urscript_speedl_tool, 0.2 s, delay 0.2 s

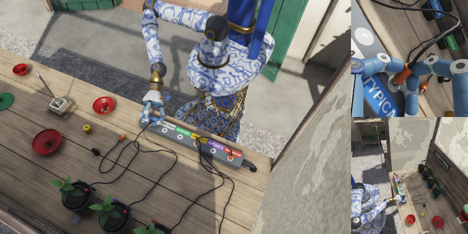R -149 940 589, -16 36 -92, -92 -38 1, 9, tips 0 -17 133, 9 7 131, -5 8 131. Base. Camera 1805, -3 83 55, 100 4 0

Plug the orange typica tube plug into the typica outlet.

speedl(in_tool([-0.013, 0.006, -0.012, 0.11, -0.32, 0.30]), a=5)
rq_move(255)
set_thumb([0.000, 0.000, 0.000])
set_index([0.000, 0.000, 0.000])
set_middle([0.000, 0.000, 0.000])
set_base([0.000, 0.000, 0.00])
